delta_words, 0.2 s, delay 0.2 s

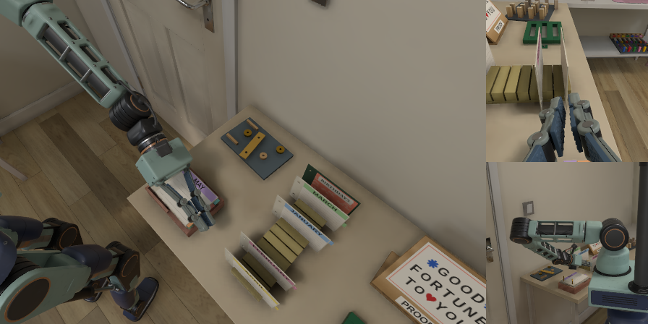R -76 571 195, 56 45 -70, -65 -28 -70, 8. Base. Camera 676, 1 86 52, 100 -2 0

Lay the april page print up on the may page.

R right 22 down 20 near 34 tipaway 11 cw 2 tipright 8 open 1 B500500500
